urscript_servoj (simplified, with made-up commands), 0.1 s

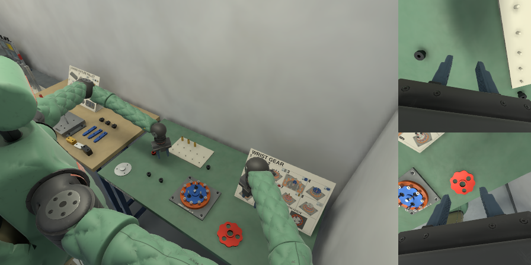R joints 92 72 -108 119 -98 76 -127, 635 -420 279, 0 0 -100, -9 -100 0, 56. L joints 68 50 -100 116 -116 73 -42, 606 200 100, 0 1 -100, 92 -39 -1, 44. Torso joints 923. Base. Camera 122 -678 1159, 50 55 -67, 73 -69 -3
right: servoj([1.6103, 1.2616, -1.8839, 2.0727, -1.7064, 1.3210, -2.2251])
right: rq_move(126)
left: servoj([1.1900, 0.8784, -1.7539, 2.0290, -2.0236, 1.2705, -0.7291])
left: rq_move(152)
set_torso([0.923])
set_base([0.000, 0.000, 0.0000])

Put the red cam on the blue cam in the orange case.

right: servoj([1.5586, 1.2529, -1.9374, 2.0924, -1.7796, 1.2447, -2.1644])
left: servoj([1.2002, 0.9619, -1.7704, 2.0199, -2.0089, 1.2288, -0.9287])
set_base([0.000, 0.000, 0.0001])
